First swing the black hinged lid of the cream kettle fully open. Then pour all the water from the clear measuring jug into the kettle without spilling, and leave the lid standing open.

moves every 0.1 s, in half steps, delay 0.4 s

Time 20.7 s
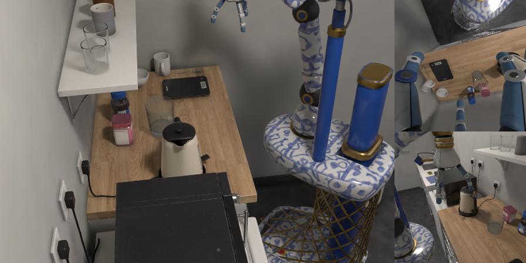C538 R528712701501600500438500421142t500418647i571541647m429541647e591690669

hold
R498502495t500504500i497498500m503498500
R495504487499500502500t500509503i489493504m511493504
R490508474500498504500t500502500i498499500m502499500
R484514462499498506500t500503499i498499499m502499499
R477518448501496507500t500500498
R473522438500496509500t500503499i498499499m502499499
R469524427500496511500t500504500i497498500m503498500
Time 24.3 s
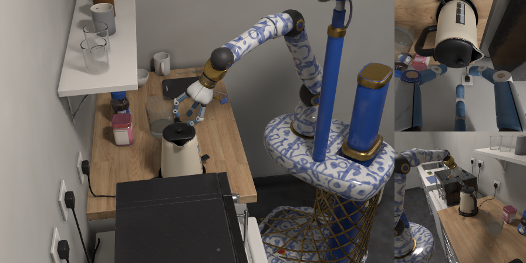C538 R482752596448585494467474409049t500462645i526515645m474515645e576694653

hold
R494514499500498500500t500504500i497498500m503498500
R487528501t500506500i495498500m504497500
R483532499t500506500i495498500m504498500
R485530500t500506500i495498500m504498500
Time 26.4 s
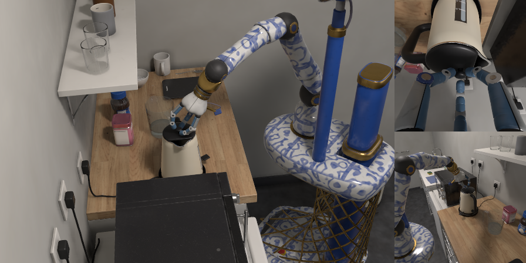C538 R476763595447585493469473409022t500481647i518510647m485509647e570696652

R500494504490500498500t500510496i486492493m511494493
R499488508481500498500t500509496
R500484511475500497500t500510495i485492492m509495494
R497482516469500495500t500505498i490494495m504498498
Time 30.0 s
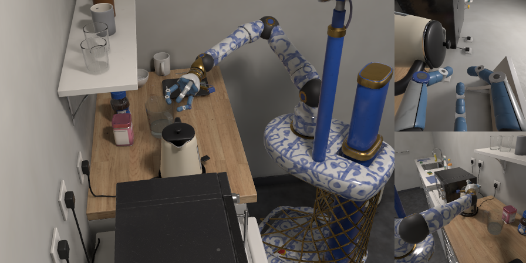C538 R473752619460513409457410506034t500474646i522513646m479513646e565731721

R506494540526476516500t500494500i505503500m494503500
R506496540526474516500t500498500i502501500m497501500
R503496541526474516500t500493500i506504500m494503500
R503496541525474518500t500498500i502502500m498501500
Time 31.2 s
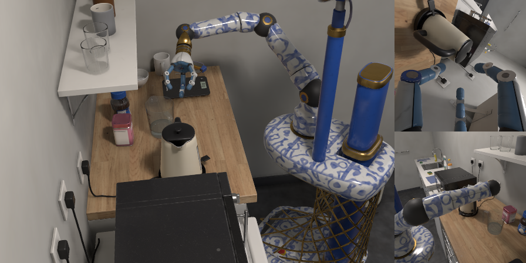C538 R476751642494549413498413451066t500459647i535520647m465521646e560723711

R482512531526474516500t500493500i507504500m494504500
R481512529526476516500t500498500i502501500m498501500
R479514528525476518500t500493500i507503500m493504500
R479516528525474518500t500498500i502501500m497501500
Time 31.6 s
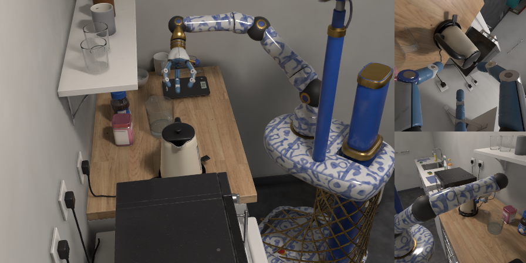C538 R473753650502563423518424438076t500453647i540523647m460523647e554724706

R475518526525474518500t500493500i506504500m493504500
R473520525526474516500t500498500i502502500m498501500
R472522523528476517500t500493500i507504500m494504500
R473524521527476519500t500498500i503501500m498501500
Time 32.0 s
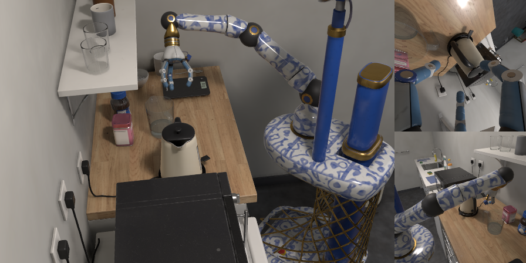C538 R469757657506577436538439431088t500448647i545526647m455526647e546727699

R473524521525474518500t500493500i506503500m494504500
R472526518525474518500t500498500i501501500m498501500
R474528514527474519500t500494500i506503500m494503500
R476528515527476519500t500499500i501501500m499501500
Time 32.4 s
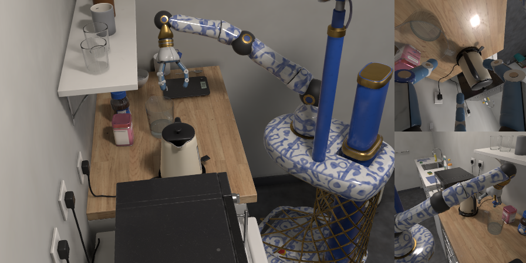C538 R464761663506588452557458430099t500442647i550529647m450529647e538731689

R478528514526476516500t500494500i506503500m495503500
R478530510526476516500t500499500i501501500m499501500
R481528509525476518500t500494500i506503500m494503500
R488528508523476517500t500499500i501501500m498501500
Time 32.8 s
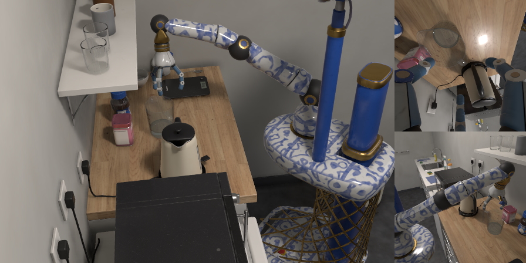C538 R458767667502595470574478437109t500437647i554531647m446531647e535733683

R491526505521480516500t500493500i506503500m494503500
R493522501518484513500t500498500i502501500m498501500
R497514501513488510500t500493499i506503499m494503499
R498510499508490506500t500494499i506504499m494504499
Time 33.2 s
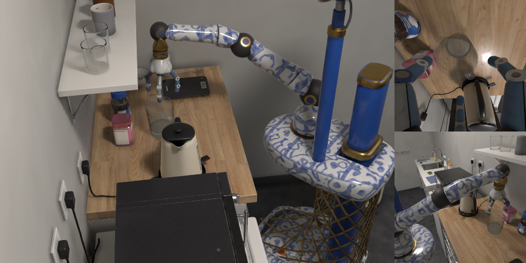C538 R454774670495599487586498449118t500433647i558534647m442534647e536730683

Rt500494500
Ri503502500m497502500
R500500500
hold
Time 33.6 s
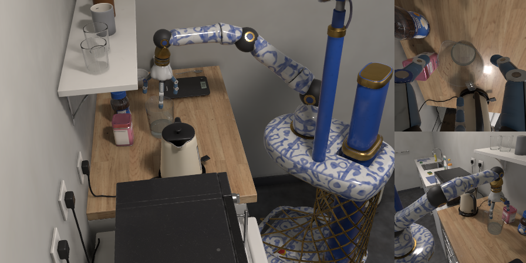C538 R453778670487599497591511459129t500427647i563536647m437536647e540725685

Rt500505500i497498500m503498500
R503496499499504502500t500503500i497498501m503498501
R504490500497508503500t500506501i492496502m508495502
R510484498494514504500t500503500i497498500m503498500
R512482492492520503500i498499499m503498499
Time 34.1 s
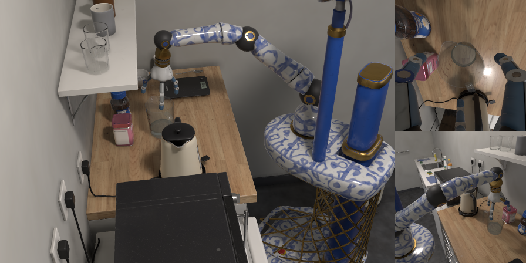C538 R452778670487599498591512461139t500423647i567539647m433539646e541725686

R518478480489526504500t500501499i499499499m502499499
R519476467489530506500t500504499i497498499m503498499
R524476456487534505500t500503500i496498500m504498500
R525476445487534505500t500504500i496498500m504498500
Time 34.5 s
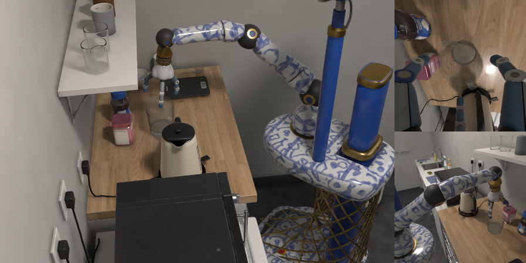C538 R454776670484599496588512454125t500429647i561535648m439535647e543723687

R527476435487534505500t500503500i496498500m505497500
R528474427486534507500t500505500i496498500e535464485
R532472420486534507500t500505500i496497500m504497500
R533472416484534506500t500505500i496497500m505497500
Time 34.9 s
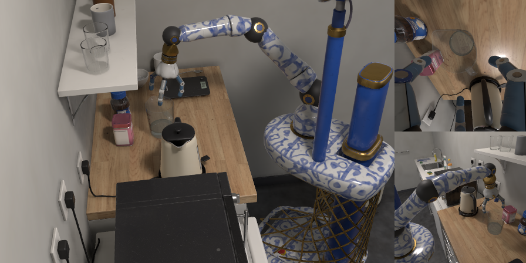C538 R458772662480598492575510434118t500432647i558534647m443533647e549716687

R535470413484534506500t500507500i496497500
R536470411487534505500t500504500i496498500m505498500
R537468409487534505500t500507500i496498500m504498500
R537468409486534507500t500503500i496498500m505497500
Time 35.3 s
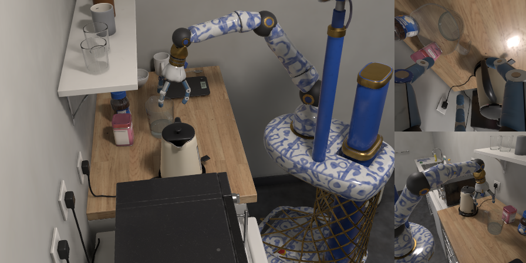C538 R464766647472595489556506417107t500438647i553531647m448530646e556708683

R538466412484534506500t500506500i496498500m504497500
R538466416484534506500t500503500i496498500m505497500
R535470422486536507500t500502500i496497500m504498500
R533472427487536505500t500503500i496497500m505498500
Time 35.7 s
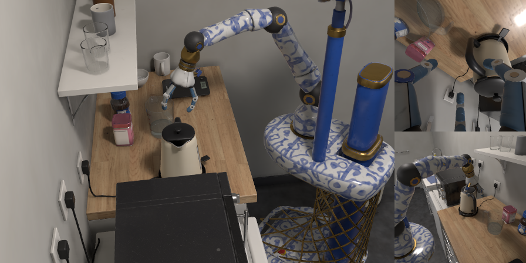C538 R471760628466593487533500406094t500445647i549528647m453527646e564701675

R528476434487534505500t500504500i496497500m504498500
R522482442484534506500t500505500i495498500m504497500
R517488453486534507500t500505500i495498500m504497500
R513496462487532505500t500505500i496498500m504497500
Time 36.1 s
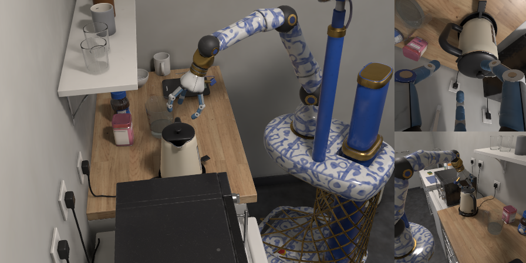C538 R478754612459590488512492401085t500448647i545526647m458524646e572696665

R503504473489528506500t500505500i496497500m504498500
R498508484491522505500t500505500i496497500m504498500
R496508494494516504500t500505500i496498500m504498500
R495508498495512502500t500505500i496498500
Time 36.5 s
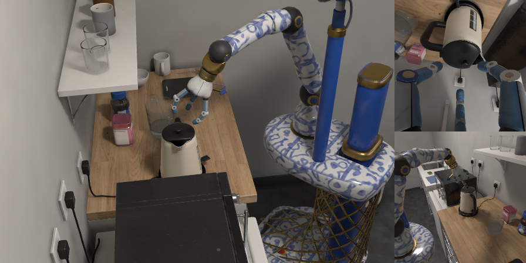C538 R483750599451587491485481403073t500454647i539523647m463521646e575694659

Rt500504499i495498499m505498499
Rt500502500i498499500m501500500
hold
hold
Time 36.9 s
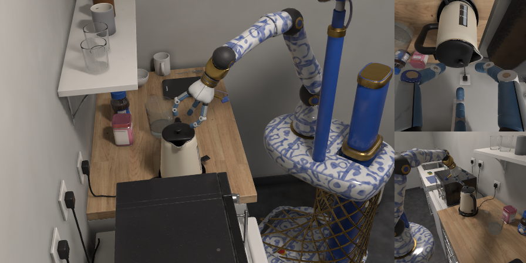C538 R483752596448585493471474408062t500461647i535520647m467519647e575694656

R492514499500502500500t500505500i496498500m504497500
R484530497500504500500m504497500
R480536495500504500500t500505500i496497500
R482532496500504500500t500505500i496497500m504498500
R486528498t500505500i496497500m504498500
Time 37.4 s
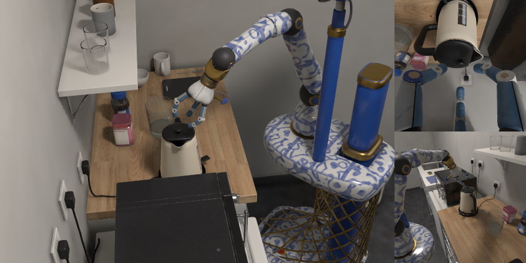C538 R482752596447585493469474409057t500464647i532519647m469518646e575694656

R486522496500502500500t500505500i496498500m504498500
R490516498t500505500i496498500m504498500
R494512499500502500500t500505500i496498500m504498500
R496508500t500505500i496498500m504498500
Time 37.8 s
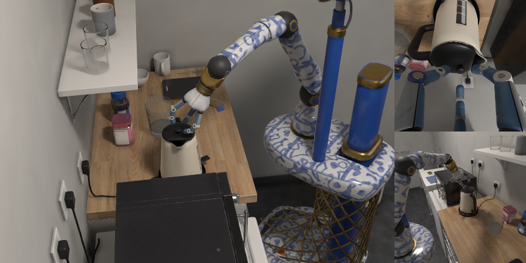C538 R478759595448585495467474410045t500471647i527516647m474515646e570696655

R496506500t500505500i496498500m504498500
R497504501t500505500i496498500m504498500
R498504499500502500500t500505500i496498500m504498500
Rt500502500i496497500m504497500
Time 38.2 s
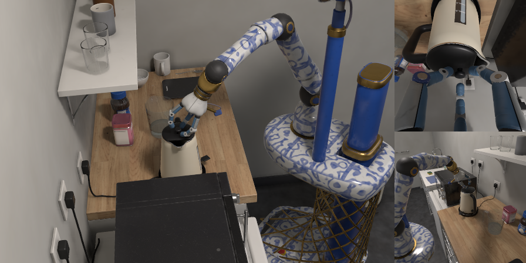C538 R476763595448585495465474410033t500477646i523513647m478513646e567698654

R498502499t500499500i496497500m504497500
R498504499i496497500m504497500
R498504499i495498500m504498500
Rt500503499i496498498m504498498
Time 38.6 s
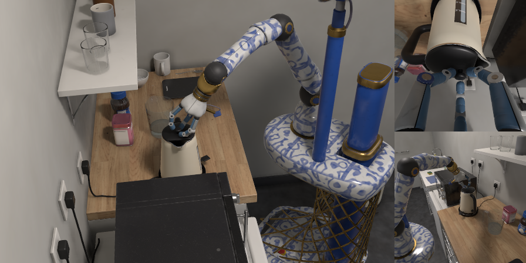C538 R476763595448585496464474410023t500482647i518511647m483510646e566698654

Rt500509497i489494494m511494494
Rt500515493i483490489m517490489
Rt500515493i482490489m518489489
hold
R499498502496500500500
R501492503489500500500
R501486507480500500500t500511495i485492491m514491492
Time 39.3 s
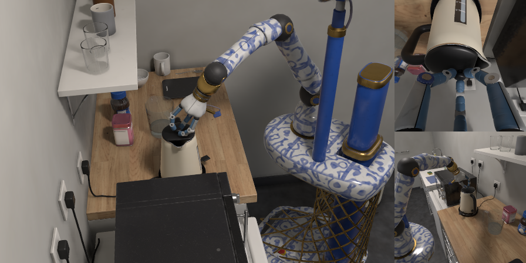C538 R476764595447585496464474410016t500483646i514508646m486508646e566698654

R500482511475498497500t500513494i483491490m516491491
R501480513469498497500t500512495i485492491m514492492
R500480515464500497500t500510495i487493492m512492493
R500480520462500496500
R498482519460500495500t500509496i488493493m511493494
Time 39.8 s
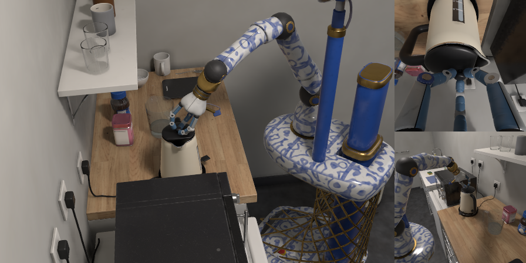C538 R476762595447584490464467413016t500483646i515508646m487507646e568697656

R499484522460500495500t500510495i487493492m512492493e507502558
R498484523462500496500t500511495i484491491m514491492
R497486525462498496500t500513494i483490489m516490490
R497488525461498498500i482490489m517489490
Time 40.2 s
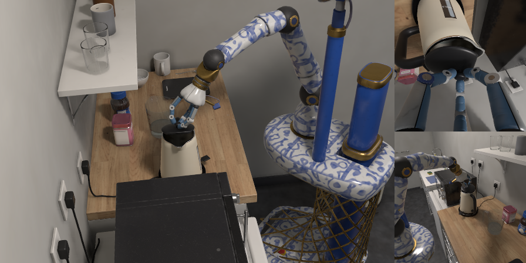C538 R475758598449581470464448423017t500483646i515508646m486508646e573695663

R497492525461500498500
R497494527462500496500t500513494m516489490
R497496527460498495500
R497498527460498495500
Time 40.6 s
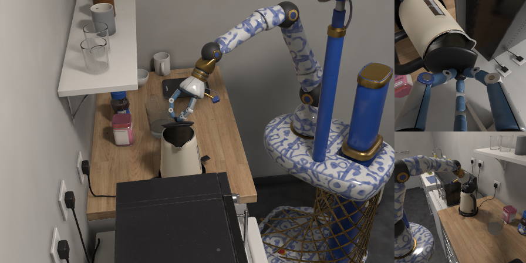C538 R475754602451571449462430440016t500484646i515508646m487508646e574696676

R497500527462498496500
R497502527462498496500
R497506527462498496500
R497508527462498496500
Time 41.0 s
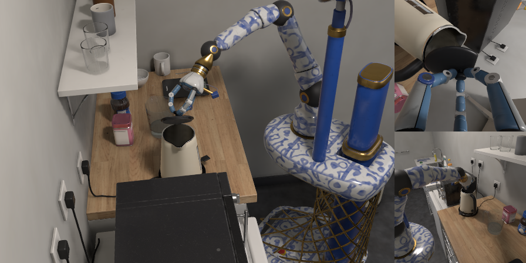C538 R475752606452555431461417461016t500484646i515508646m487508646e572703694

R498510523464498497500
R497512521469498497500
R498512514475498497500
R499510508483498499500
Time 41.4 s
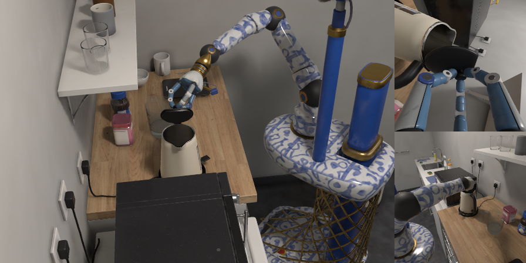C538 R474750612453535419459410485016t500484646i515508646m487508646e568718712

R499508502490498498500
hold
hold
R500508496t500510495i485492491m512491493
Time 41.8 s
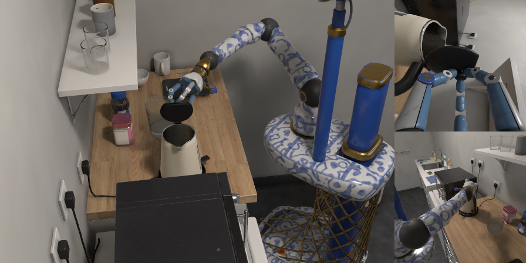C538 R474750617453516413457410506016t500484646i515508646m487508646e565736725

R499508497498498499500t500503499i495497498m504497498
R499508497496498498500t500499500i501500500m499500500
R499508497t500498500i501500500m499500500
R501508498498498499500t500498500i501500500m498500500
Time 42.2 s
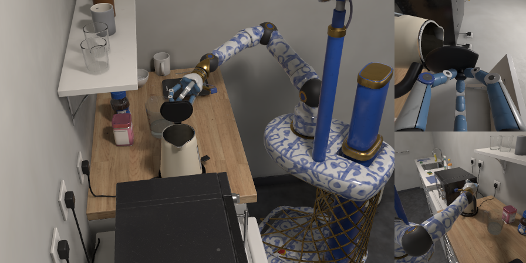C538 R474750618453513413457410510016t500484646i515508646m487508646e564740726

R500506500500498500500t500500499i498499499m500499500
R500502504504494502500t500497500i500500499m498501500
R501500507506492505500t500496501i501500499m497501500
R502498514512488508500t500491501i506504498m492504500
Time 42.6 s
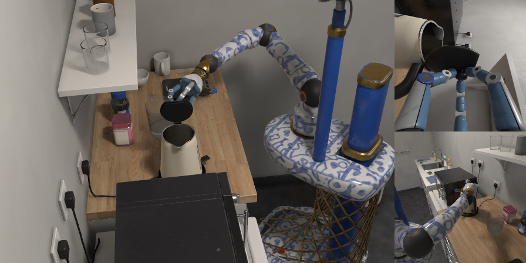C538 R474751618453511412456411512020t500483646i518510647m486509646e564742727

R504496520516484509500t500497501i502502499m496502501
R505496522520480514500t500493500i506504499m493504500
R506496525524476515500t500497500i502501500m497502500
R506496527526474516500t500491500i506504500m492504500
